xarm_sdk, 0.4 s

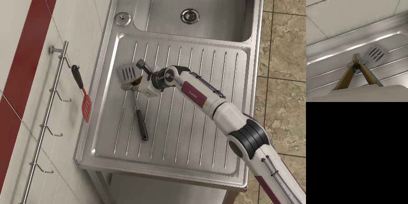R 867 146 55, 58 44 -68, 60 -80 -1, 0. Camera 80 505 1761, 36 -21 -91, -58 -81 -4
arm.set_servo_cartesian([866.5, 146.0, 55.2, -179.4, -46.8, 36.1])
arm.set_gripper_position(0)

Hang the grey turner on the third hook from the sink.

arm.set_servo_cartesian([867.6, 146.2, 50.9, -180.3, -46.0, 36.3])
arm.set_gripper_position(2)
